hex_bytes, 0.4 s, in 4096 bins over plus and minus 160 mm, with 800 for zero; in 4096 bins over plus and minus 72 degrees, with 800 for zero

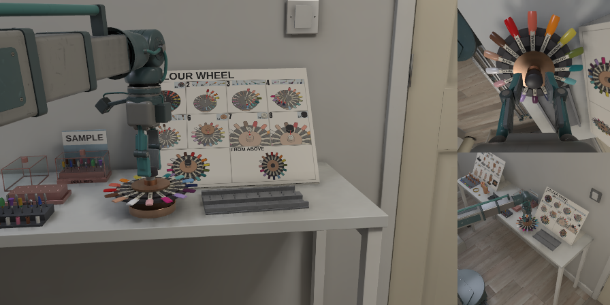R -162 230 793, 0 100 0, 25 0 97, 37. Base. Camera 323, 0 25 97, 100 1 0

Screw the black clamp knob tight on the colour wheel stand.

8008008008018002FE9E5800800800
